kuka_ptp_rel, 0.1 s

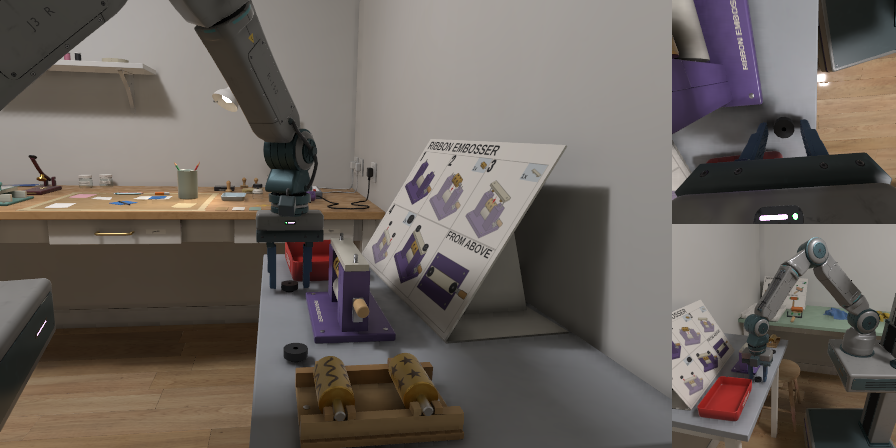R joints -5 40 24 104 -24 42 -36, 530 197 20, 0 -1 -100, -98 21 0, 46. Torso joints 442. Camera 339 -537 274, 34 92 -20, 94 -35 3

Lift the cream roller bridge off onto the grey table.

PTP_REL {A1 0.64, A2 -2.32, A3 0.59, A4 0.91, A5 0.46, A6 -0.52, A7 -0.27}
